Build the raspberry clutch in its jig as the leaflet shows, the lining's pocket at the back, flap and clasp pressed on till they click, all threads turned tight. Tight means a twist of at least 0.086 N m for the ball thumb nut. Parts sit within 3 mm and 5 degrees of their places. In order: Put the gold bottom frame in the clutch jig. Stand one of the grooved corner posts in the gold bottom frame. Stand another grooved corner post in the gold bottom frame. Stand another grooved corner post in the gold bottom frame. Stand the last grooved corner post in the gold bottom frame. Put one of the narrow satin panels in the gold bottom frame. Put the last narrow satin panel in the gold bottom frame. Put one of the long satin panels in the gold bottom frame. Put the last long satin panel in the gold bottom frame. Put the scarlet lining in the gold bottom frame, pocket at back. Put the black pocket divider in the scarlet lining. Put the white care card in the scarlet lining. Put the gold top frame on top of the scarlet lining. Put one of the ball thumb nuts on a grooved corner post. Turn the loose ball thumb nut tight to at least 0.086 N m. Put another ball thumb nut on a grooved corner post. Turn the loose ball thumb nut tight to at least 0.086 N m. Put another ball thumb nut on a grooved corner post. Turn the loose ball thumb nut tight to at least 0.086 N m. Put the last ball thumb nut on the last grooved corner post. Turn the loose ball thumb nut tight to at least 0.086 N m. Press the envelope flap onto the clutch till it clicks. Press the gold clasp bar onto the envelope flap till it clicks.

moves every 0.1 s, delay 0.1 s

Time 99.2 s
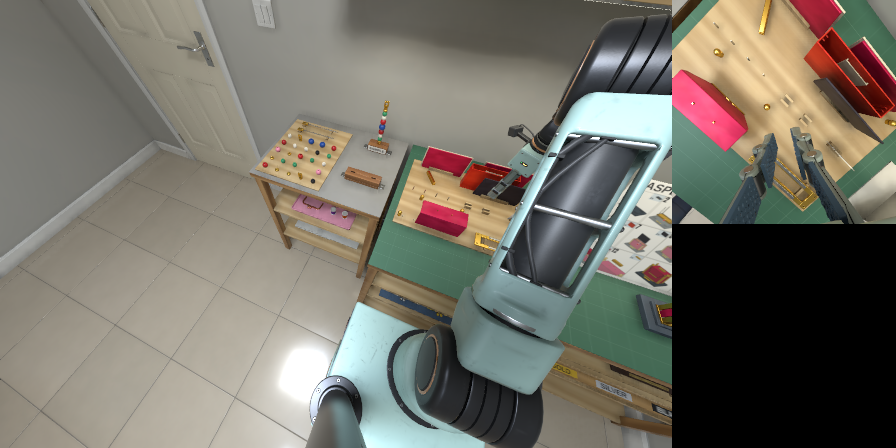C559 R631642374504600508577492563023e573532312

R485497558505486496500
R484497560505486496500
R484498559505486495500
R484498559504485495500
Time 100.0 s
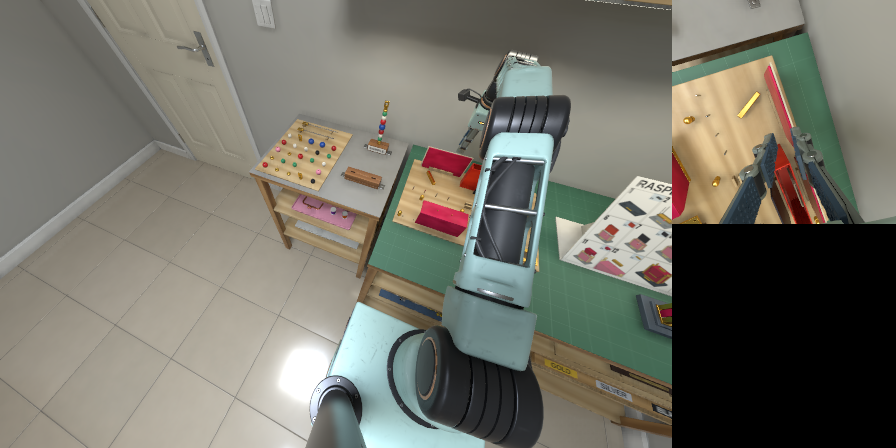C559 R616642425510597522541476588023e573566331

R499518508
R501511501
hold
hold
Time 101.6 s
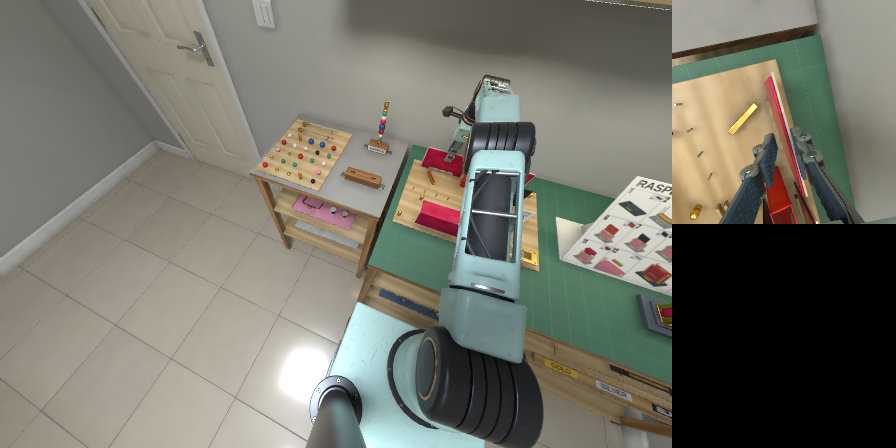C559 R614656427510597522539476589023e572571333

hold
hold
hold
hold
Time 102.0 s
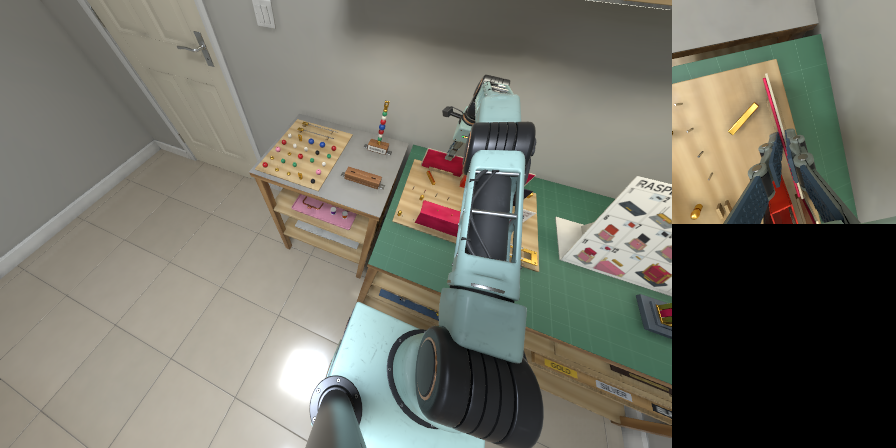C559 R614656426510597521539476589008e572571333

hold
hold
R499498500
R499496498500500500500
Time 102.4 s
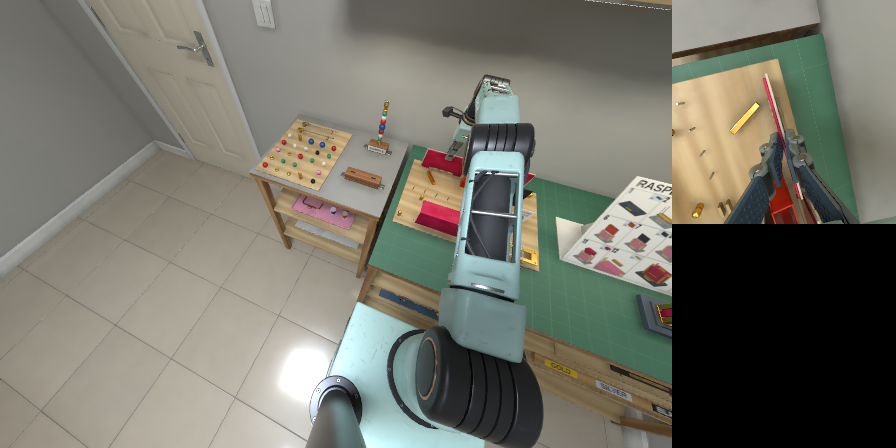C559 R614656426509597521539478589007e572571333

R498496497
R498498496
hold
R499500498
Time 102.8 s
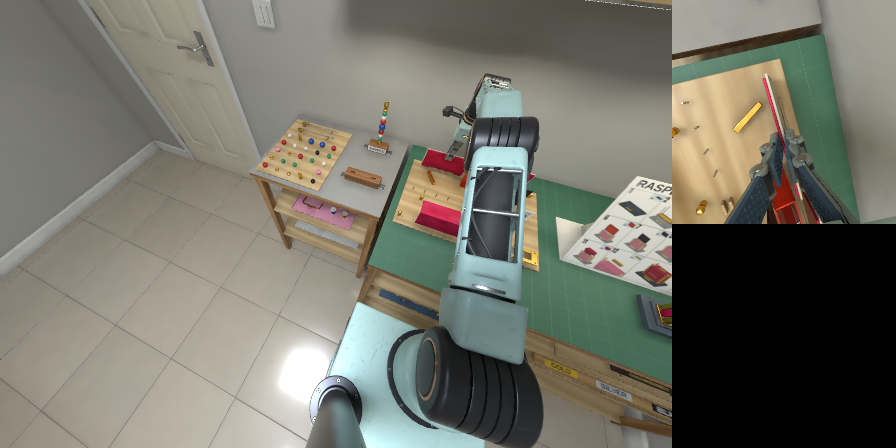C559 R613655425509597521539477589006e571568332

R500500499
hold
R500498499
R500491499
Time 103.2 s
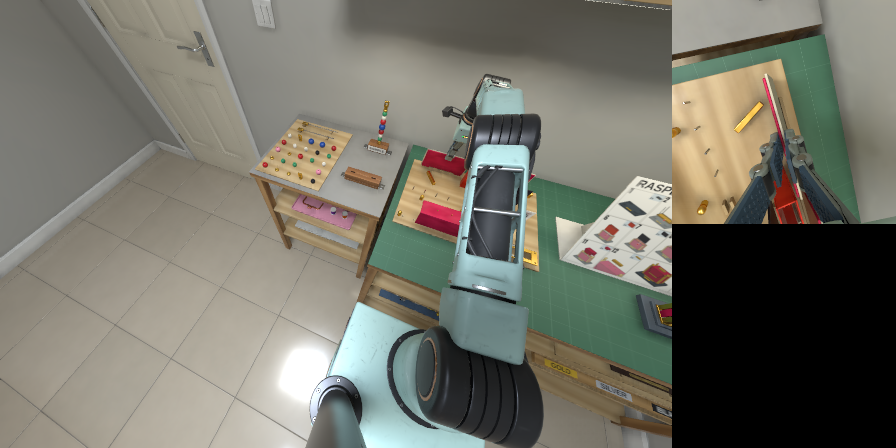C559 R613655425509597521539477589006e571567332

R500479499
R500464500
R500451500
R502449498505500498500
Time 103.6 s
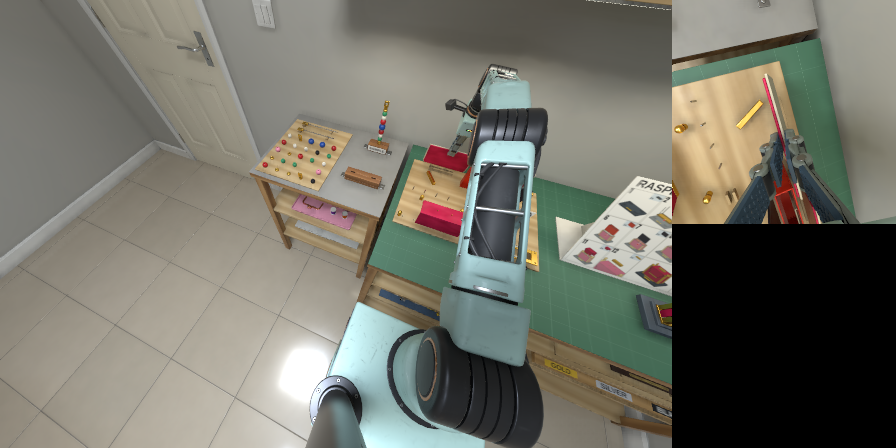C559 R613647424509597521539477589006e570563331

R503453495511500496500
R504458486512500495500
R510464471509500495500
R518475456504499497500
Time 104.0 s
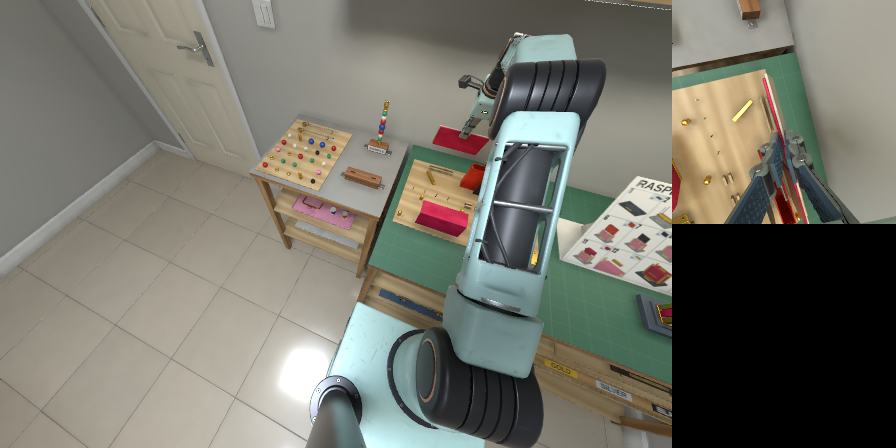C559 R615626422514593533538464585006e566541322

R521488446495499501500
R521498443487499505500
R522502443483500506500
R522502442483499507500
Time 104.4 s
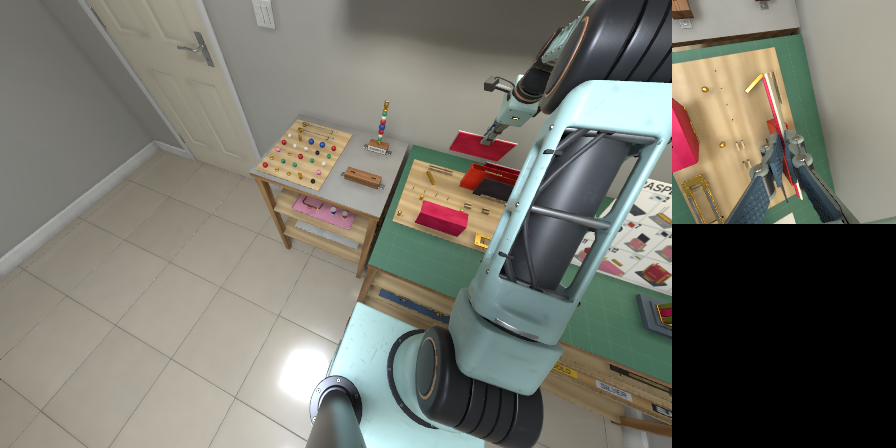C559 R623619401514594530536467587006e567527309

R522501441485499507500
R522501441487499507500
R522501441490499505500
R522501443493499503500
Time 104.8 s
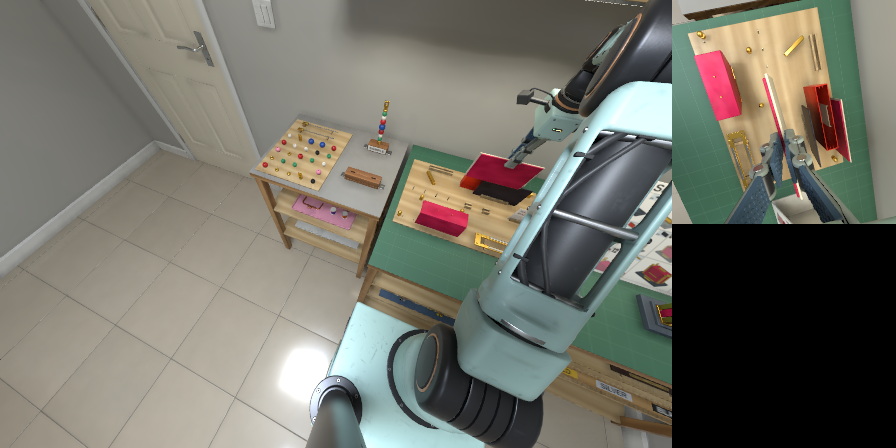C559 R632619376504599510537489592006e573525305

R520500447495499502500
R518500453495500502500
R513500467496500501500
R508500481
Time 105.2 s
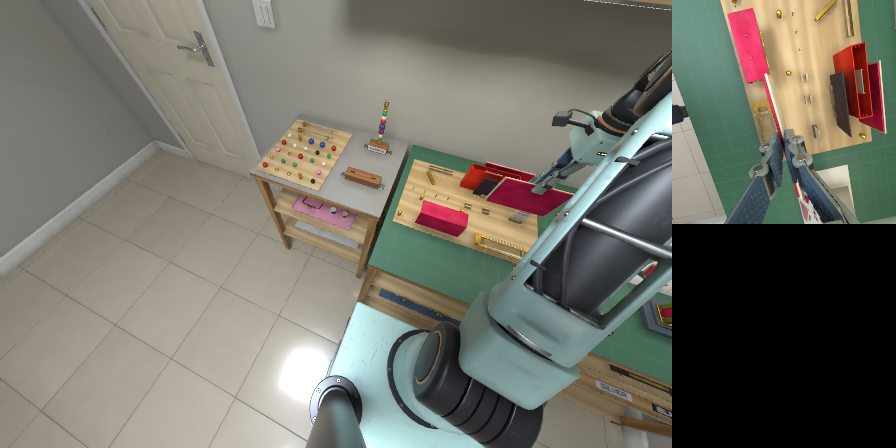C559 R642619351500600501537499593006e577521296

R503500492
hold
hold
hold
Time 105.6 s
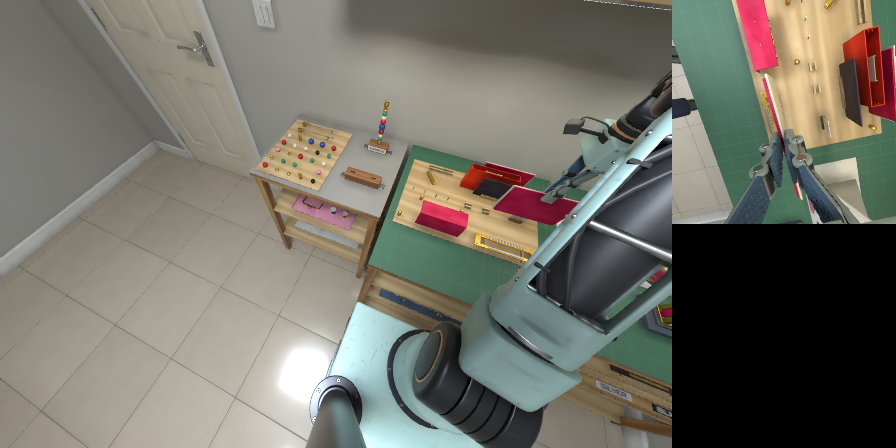C559 R643619347500600500536500593006e578520296

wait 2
B500499500
B500496500
B500491500
R500500500500500501500 B500486500
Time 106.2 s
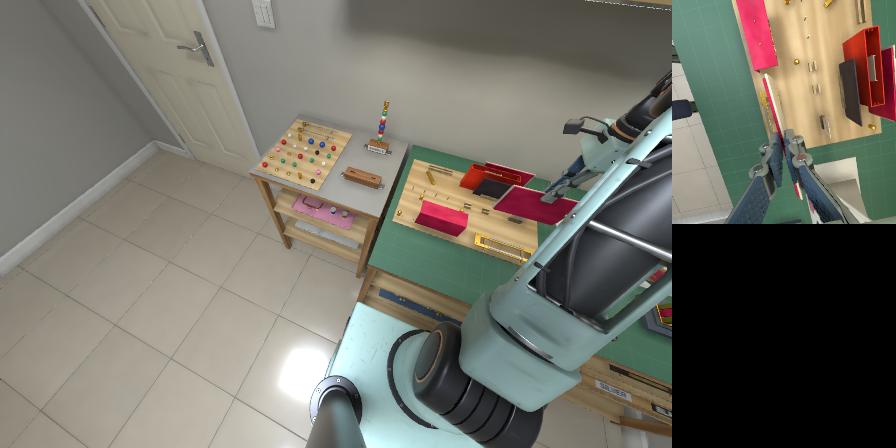C559 R643619348501600500536500593006e578520296

B500483500
B500479500
B500476499
B500473499
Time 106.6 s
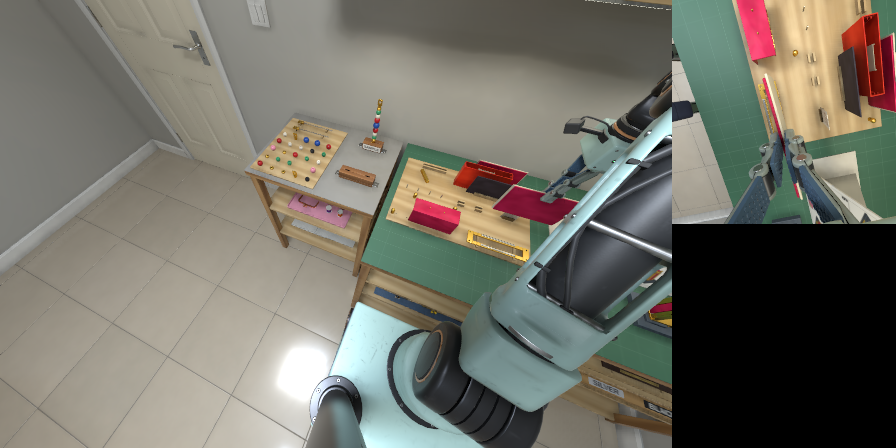C559 R643619348500600500536500593006e578520296

B500471500
B500468500
B500466499
B500464499
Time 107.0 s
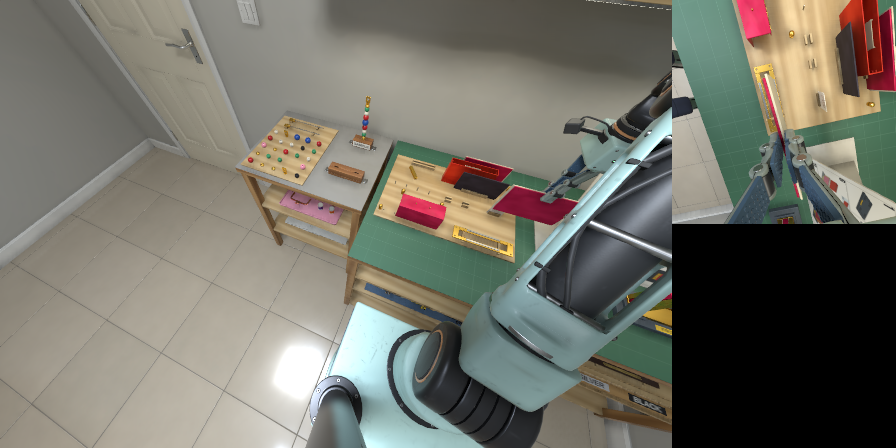C559 R643619348500600500536500593006e580520295

B500463500
B500462500
B500462499
B500462499
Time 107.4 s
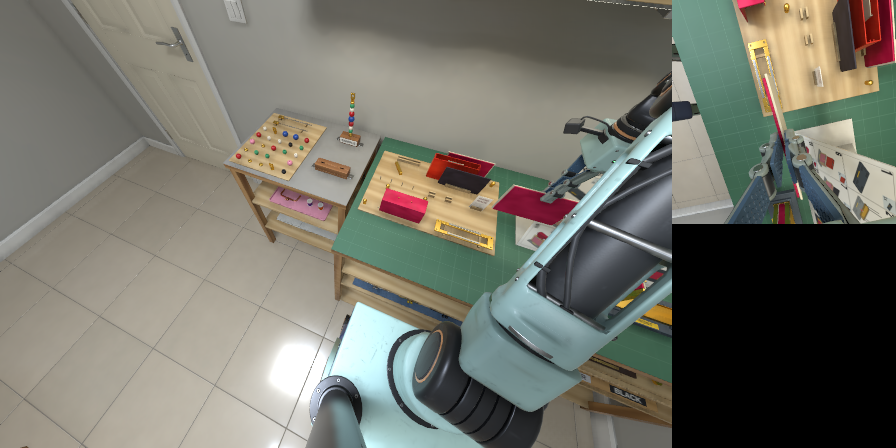C559 R643619348500600500536500593006e580520295

B500463500
R500500500 B500463500
B500465499
B500467499
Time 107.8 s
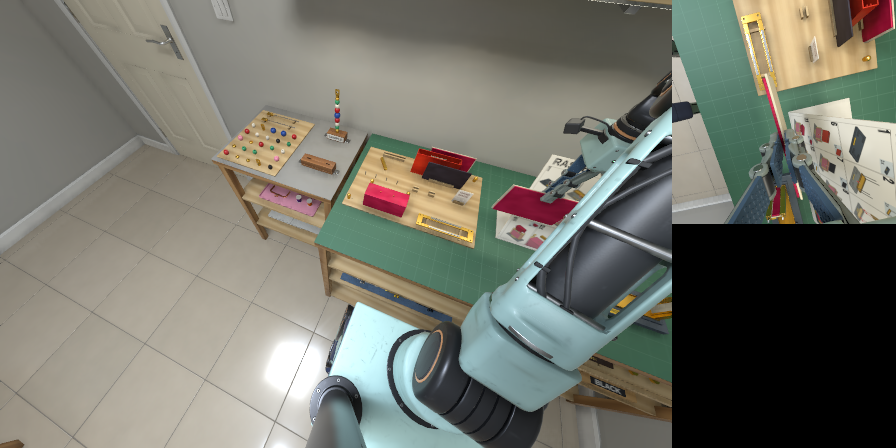C559 R643620348500600500536500593006e578520296

B500468500
B500471500
B500474500
B500478499
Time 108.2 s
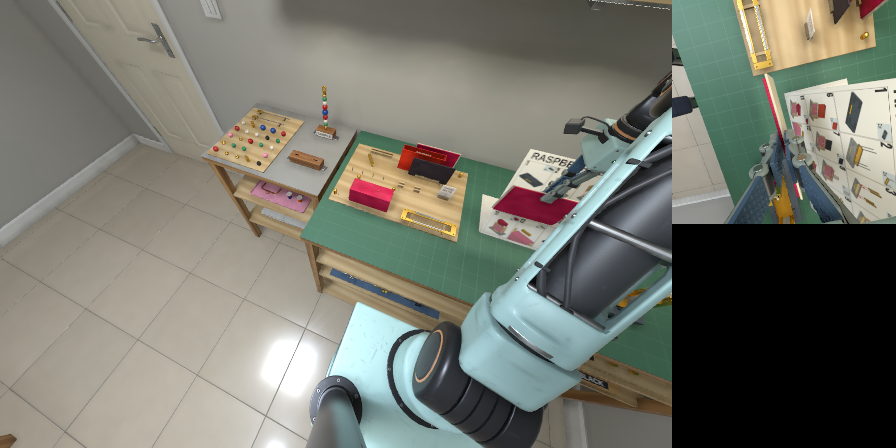C559 R643620348500600500536500593006e578521296

B500482499
B500485500
B500488500
B500492500
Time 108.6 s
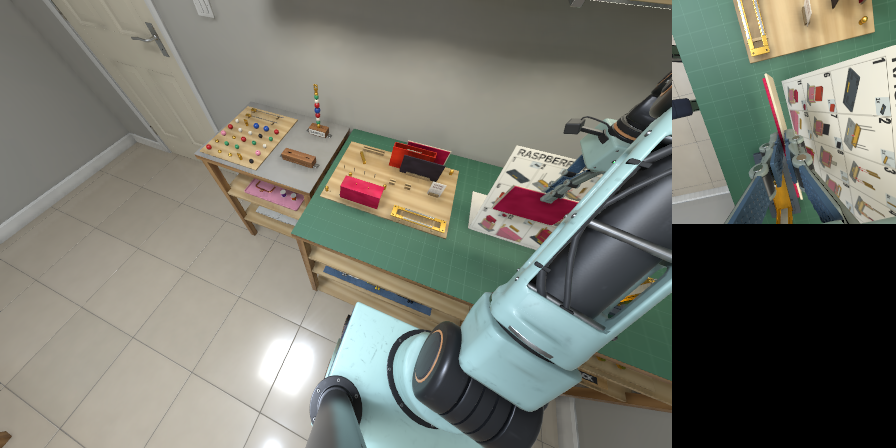C559 R643620348500600500536500593006e578521296

hold
hold
hold
hold
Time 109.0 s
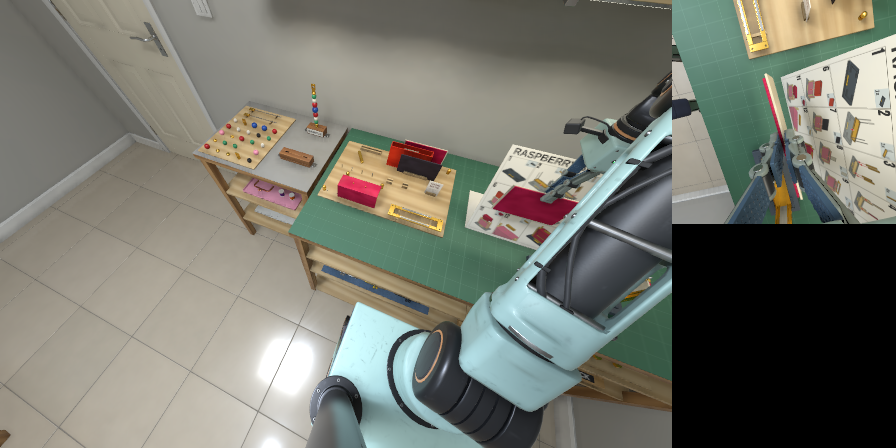C559 R643620348500600500536500593006e578521296

hold
R506500493
R514499485
R525498474500501500500
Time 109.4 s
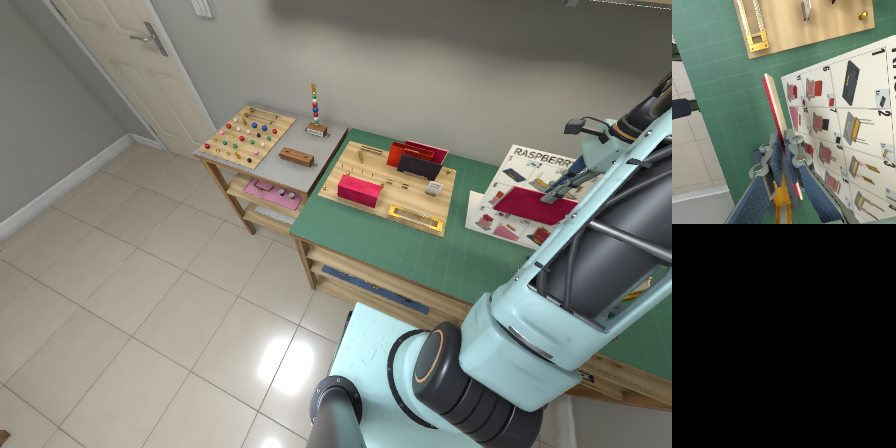C559 R644620347500600500536500593006e578520295

R533498467
R538499461500501500500
R541499458
R542498457500501500500
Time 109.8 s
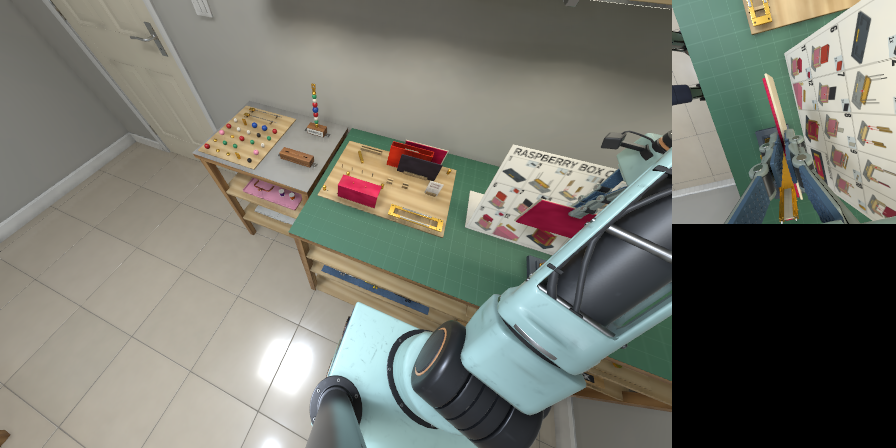C559 R660619330500600500538500593006e587522290

R542498458500501499500
R542498458500501499500
R541499458
R537502461500501500500
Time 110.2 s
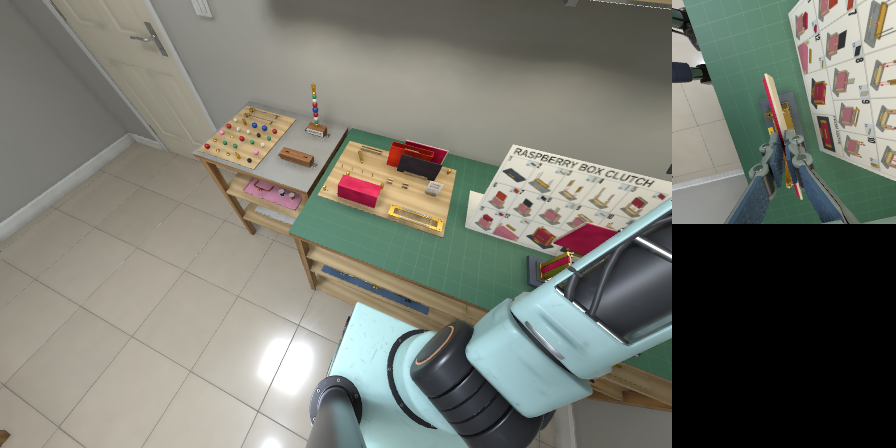C559 R676618315500600500539500592006e596525286

R531505468
R518510483499501499500
R506514494
R500511500
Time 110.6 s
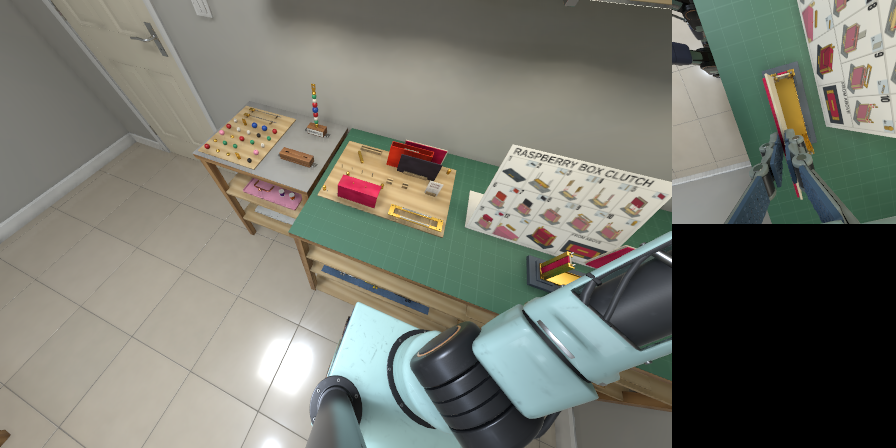C559 R689620301499600500540500592006e605532282

hold
hold
hold
hold
R499501500500499500500
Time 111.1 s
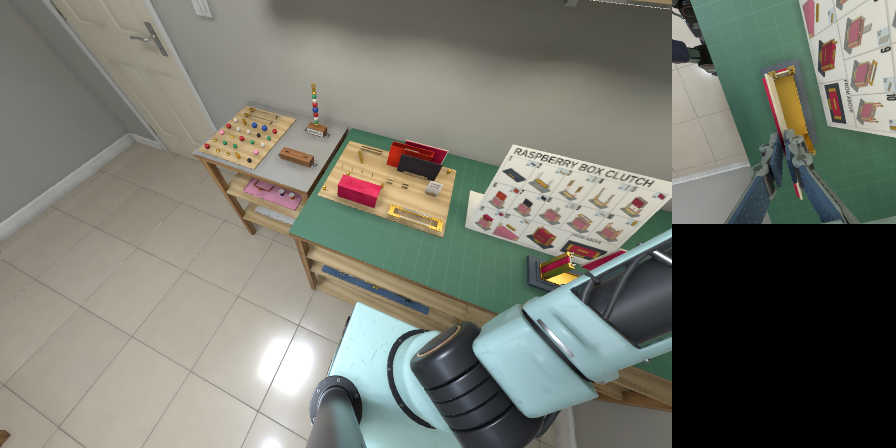C559 R689623301500600499540501592006e605532282

R499503501
R500505502500499500500
R500506501
R500505500
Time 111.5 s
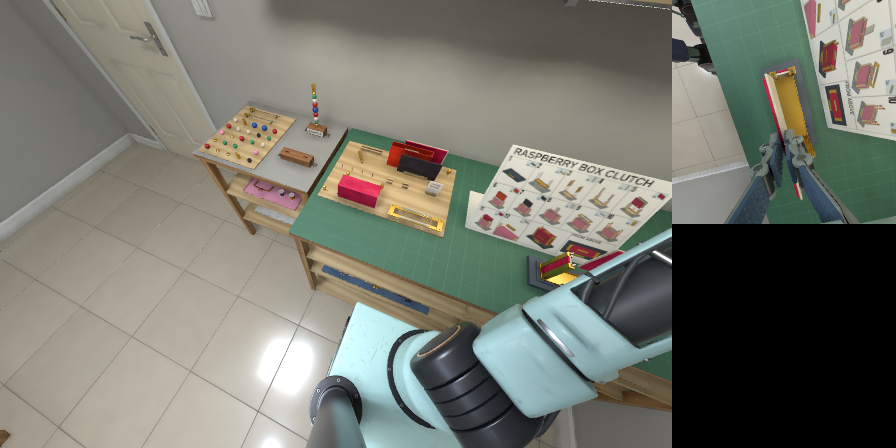C559 R689625301500600499539501592006e606533283

R500505500500501500500
R500506500
R500506500
R499505500
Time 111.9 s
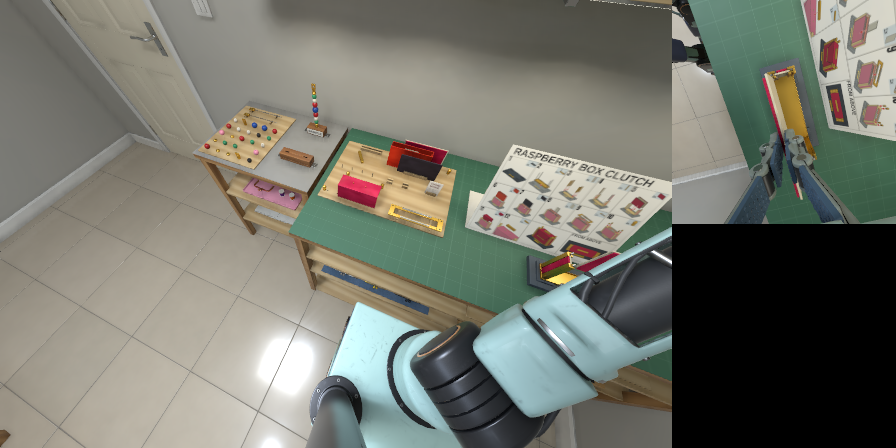C559 R689627301500600499539501592006e606533283

R500505500
R500506500
R500506500
R500504500
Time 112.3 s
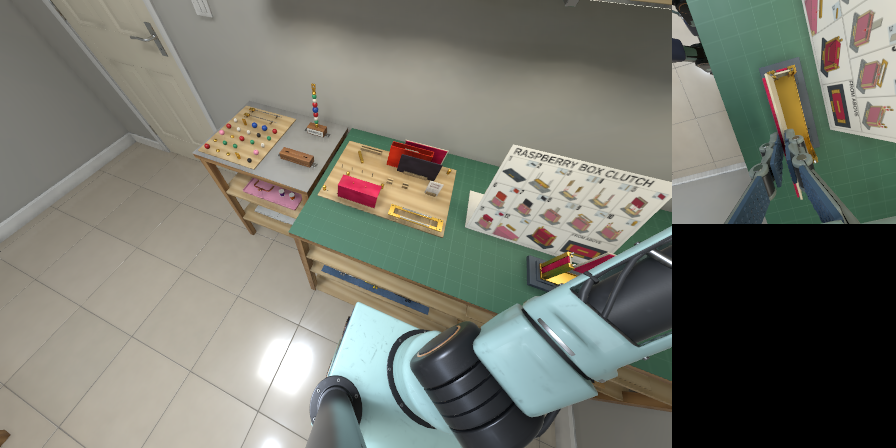C559 R689630301500600499539501592006e606534283

hold
hold
R500501500
R500507500
R500515500
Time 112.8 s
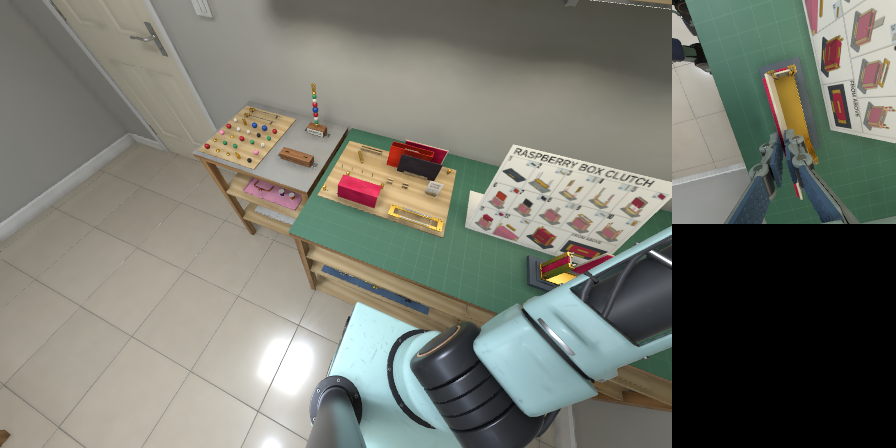C559 R689631301500600499539501592006e607534283

R500521500
R500525500
R500526500
R500526499
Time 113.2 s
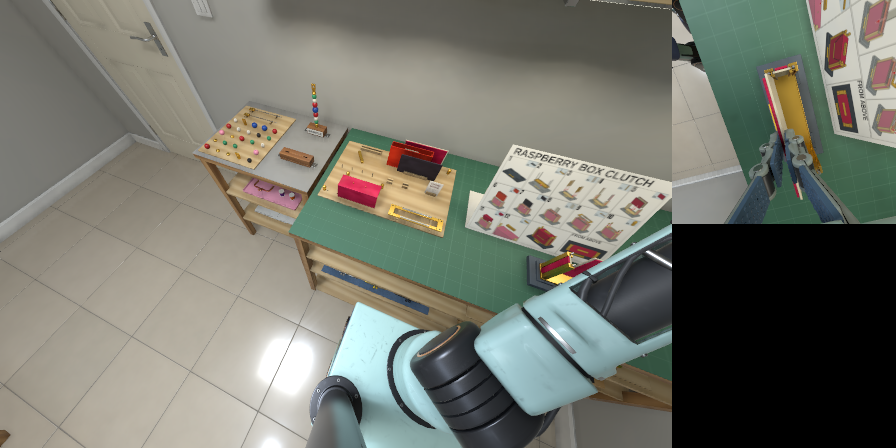C559 R689639301500600499539501592006e609537284

R500525499
R501522500
R500516500
R500510500
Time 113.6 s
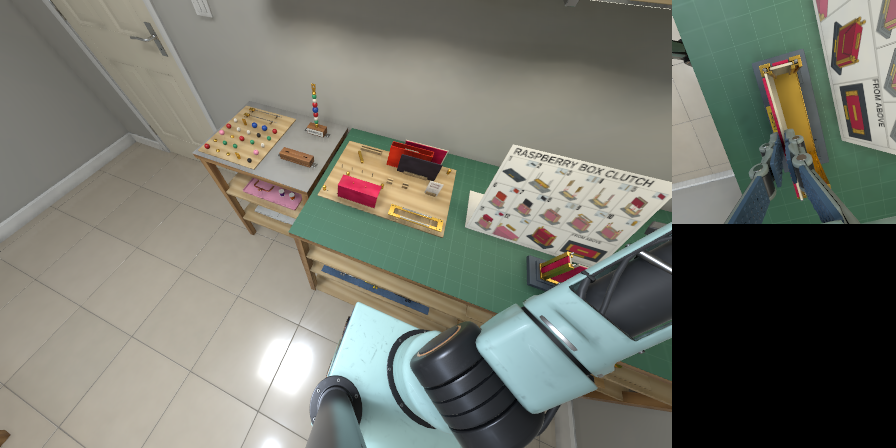C559 R689650301500600499539501592006e611541286

hold
R500501500
hold
hold
R500501500500500500510
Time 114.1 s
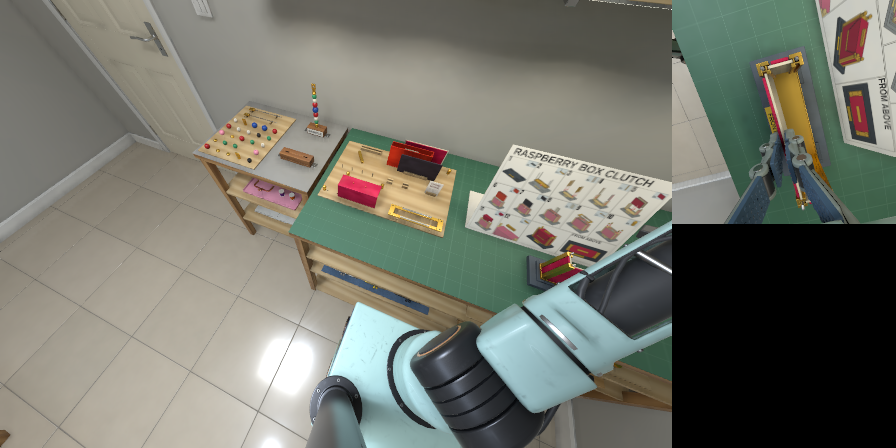C559 R689653301500600499539501592006e612542286

hold
hold
hold
R500494500
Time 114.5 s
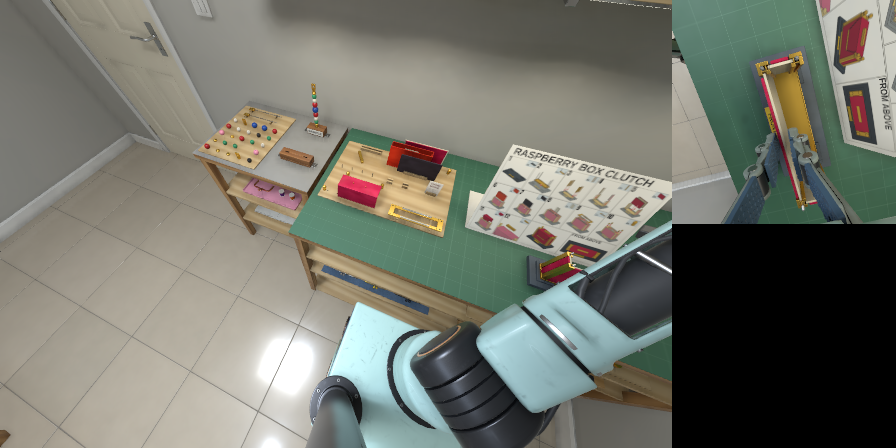C559 R689653301500600499540501592016e612542286

R500484500
R500469500
R500453500
R500442500
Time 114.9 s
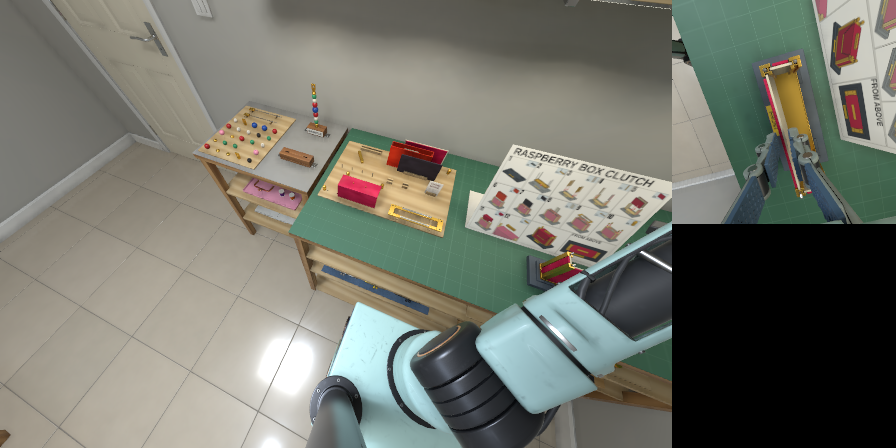C559 R689646301500600499540501592016e610539285

R500436500500500501500
R495441505500497501500
R490447514501493500500
R482459529501483500500
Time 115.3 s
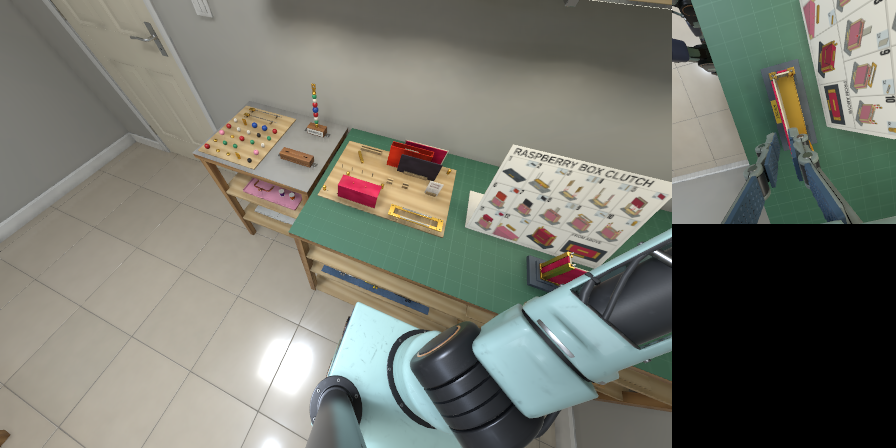C559 R688620302500600500538500593016e604531282

R474476542502470499500
R469491550502463498507
R467497553502462498500
R466500554502462498500
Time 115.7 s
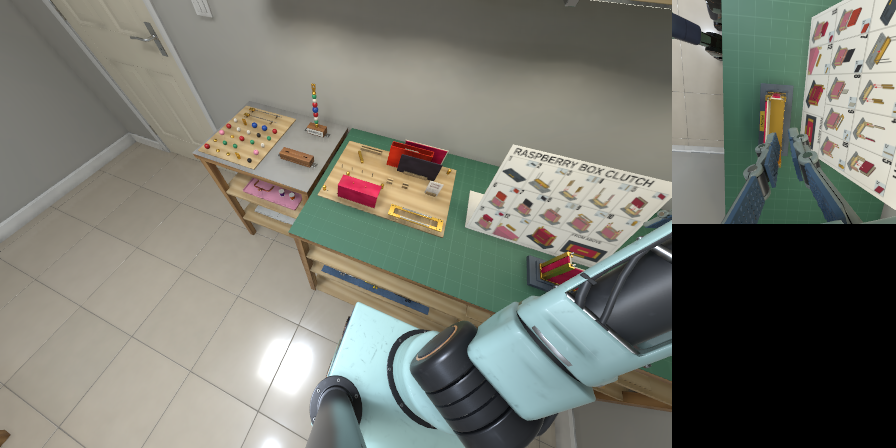C559 R678608319502600503499497600017e596524283

R465501555503462497500
R466500554502464496500
R465499555502463496500
R466500556502462496500
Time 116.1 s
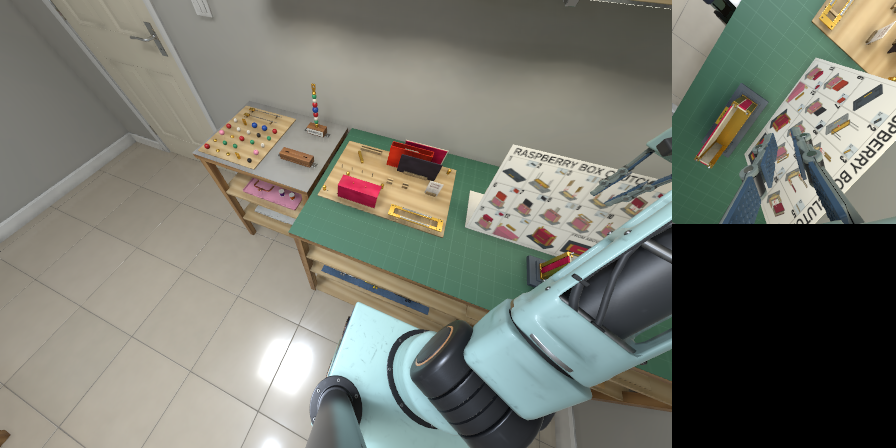C559 R661608346504600508440496580023e588522289

R467500553502463495500
R466500553502464495500
R466499554501464494500
R466500555503463492500
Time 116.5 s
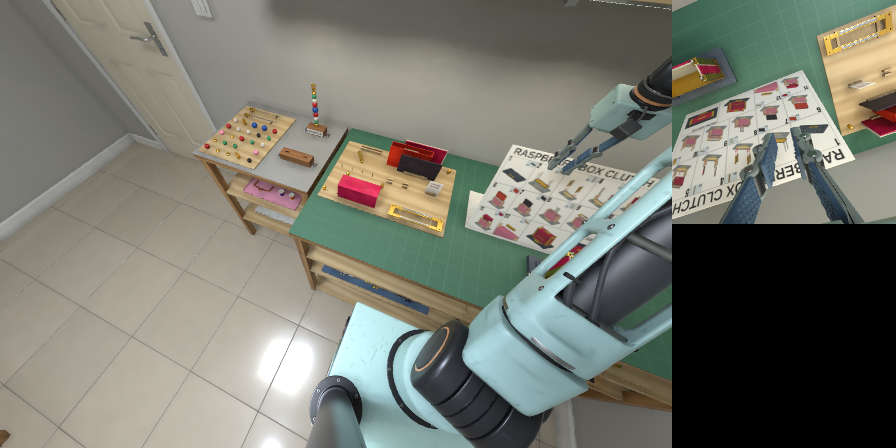C559 R648608366505599512409500542023e585523293

R467500554507464489500
R467499554509464486500
R467499554510465483500
R466499557510464481500
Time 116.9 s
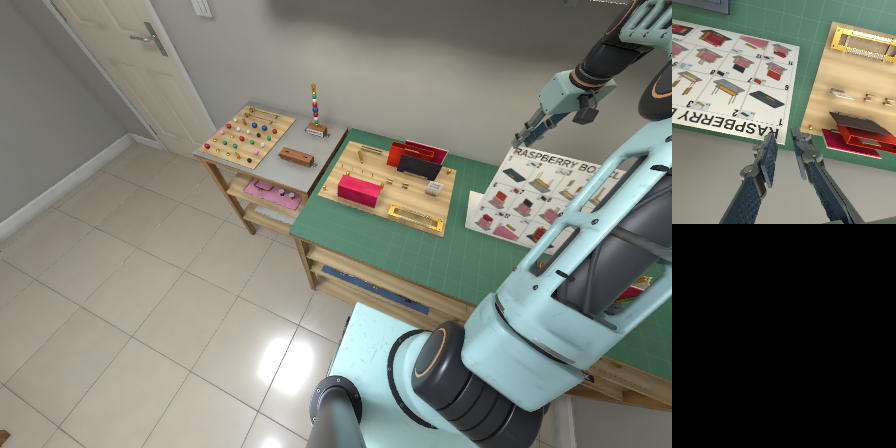C559 R633608390512596524402515488023e581524299

R466499556510465480500
R467500555510466480500
R467501555509467479500
R469509551504470480500
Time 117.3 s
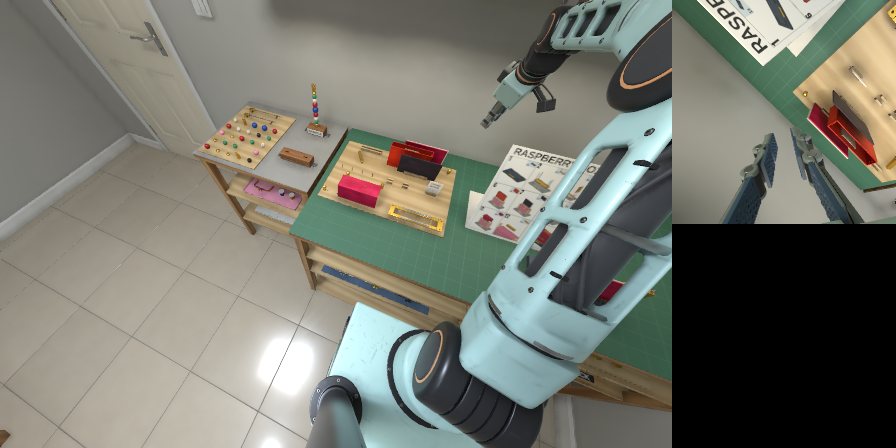C559 R616607417520585548434548442023e574525304

R473523542498475485500
R483532529493483492500
R494530514489492499500
R499524504488498503500
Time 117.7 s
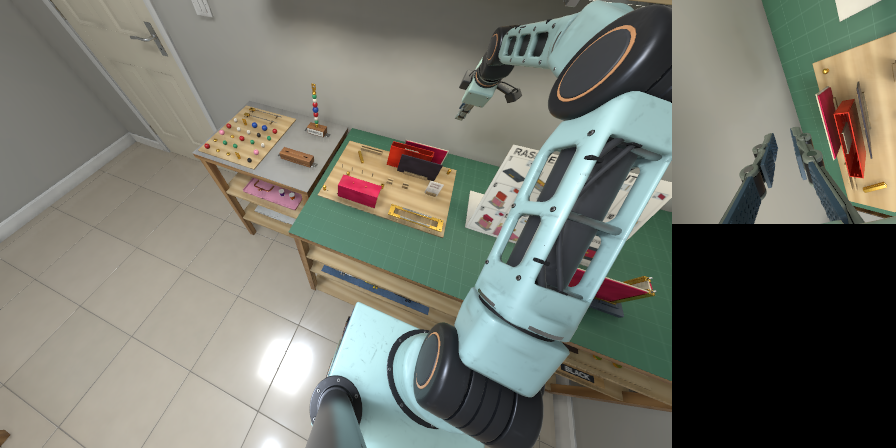C559 R607616432520584551465555424023e574534313

R499522500488500505500
R499523500487500505500
R499525501487500505500
R499536500490500503500
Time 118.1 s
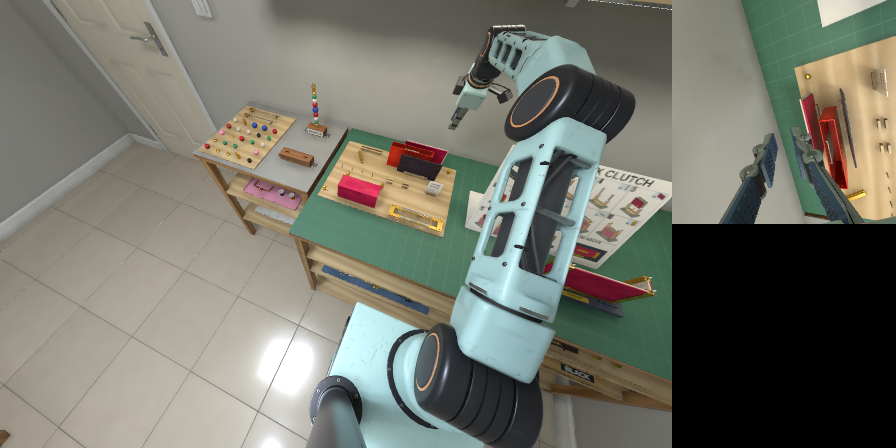C559 R606626433514593534464537415023e576550324

R500548500495501501500
R501544500
R500531500500500500500
R500514500
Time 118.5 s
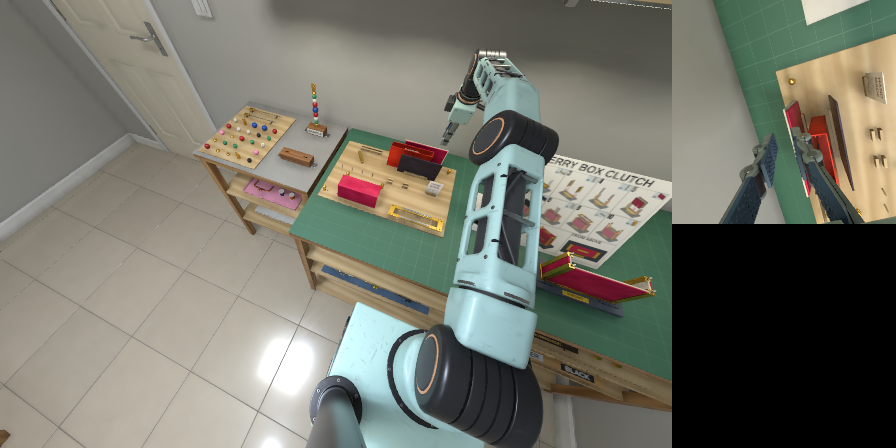C559 R606644433511596525462527412023e575568331

R500505500
hold
hold
R501508501502500499500
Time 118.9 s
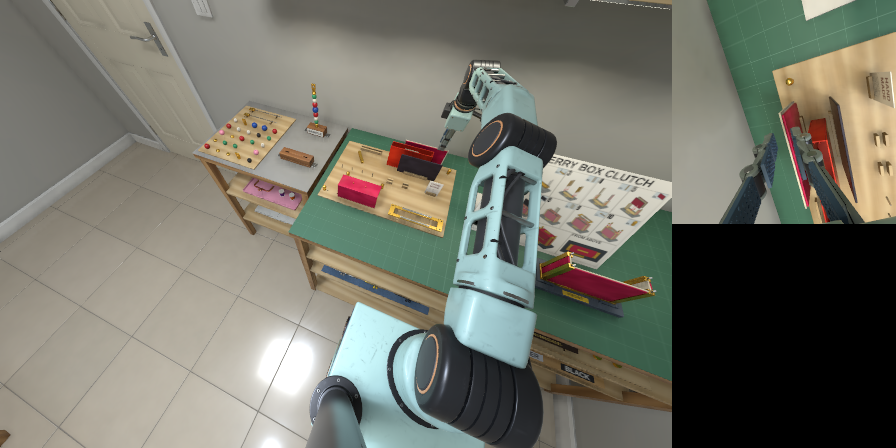C559 R606647433511596525462527411023e576568331

R502516502503501499500
R502519502502501499500
R501518501
R498511496499500501500
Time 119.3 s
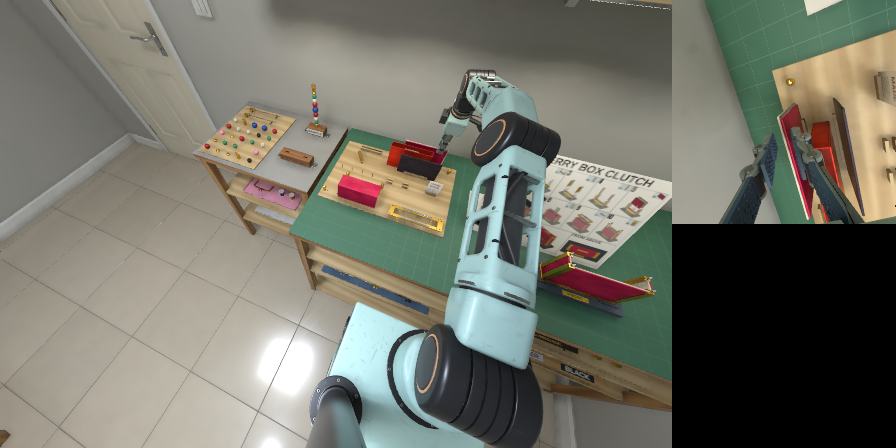C559 R606654433513595528462530413023e576569331

R497503492497500502500
R498498494
R499500498
hold
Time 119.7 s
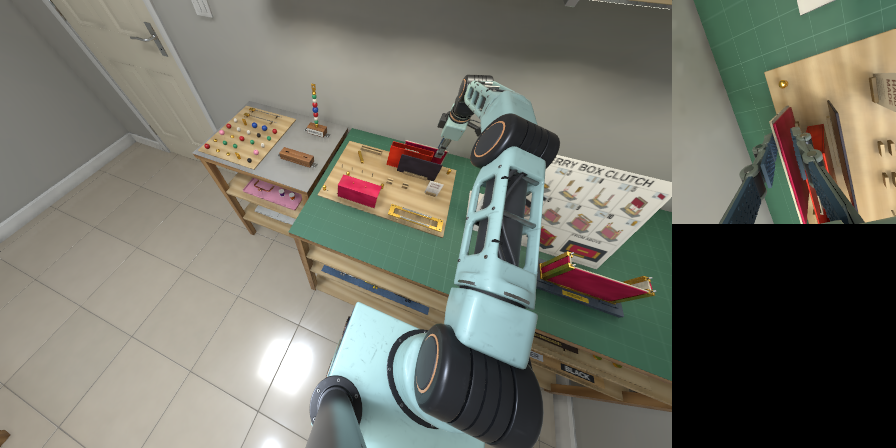C559 R605655431511596525462528412023e577568330

hold
R500500500500500500477
hold
hold
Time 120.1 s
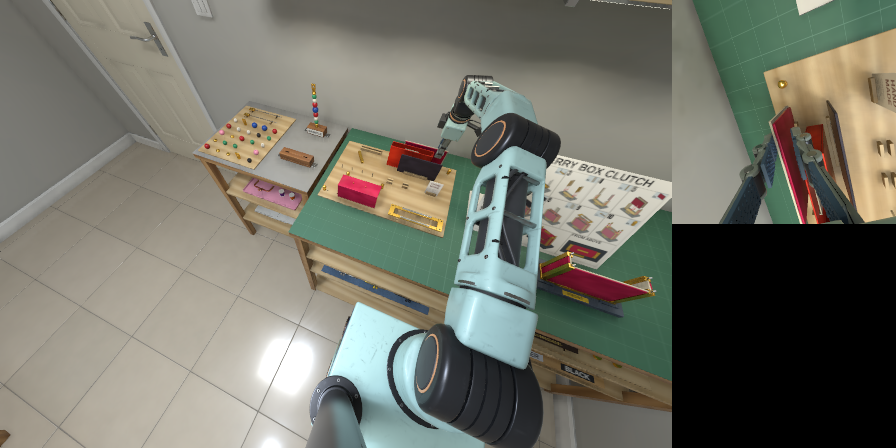C559 R605656431511596525461527412021e577568330

hold
hold
hold
hold
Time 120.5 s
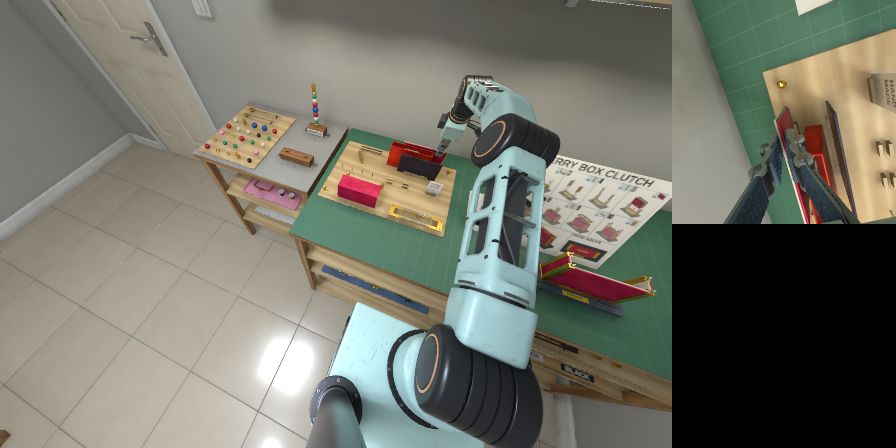C559 R605656431511596525462527412007e577569331

hold
R500497500500500500500
R499496498
R499496498500500500500
